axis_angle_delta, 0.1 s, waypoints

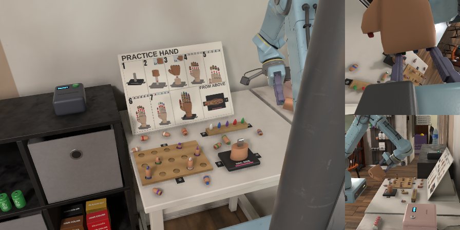R 419 -148 199, -66 12 -74, -62 47 63, 49. Base. Camera -216 359 608, 83 -23 -51, -28 -96 -3

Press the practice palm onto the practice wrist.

position: 0.1 1.2 -0.1; rotation: 0.64 0.11 0.76 10.9; gripper: 4.0
base: 0.0 0.1 0.0
